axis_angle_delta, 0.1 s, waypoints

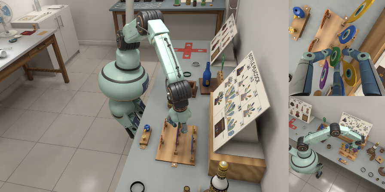R 335 -451 915, 0 27 -96, 100 0 0, 32, tips 0 -24 147, 20 12 147, -21 12 146. Base. Camera 400 -1211 1650, -23 77 -59, 97 23 -8

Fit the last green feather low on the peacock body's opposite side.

position: 0.1 0.4 -0.9; rotation: -0.94 -0.23 -0.26 0.2; gripper: 3.2; thumb: 0.0 0.0 0.0; index: 0.1 0.0 0.0; middle: 0.0 0.0 0.0
base: 0.0 0.0 0.0
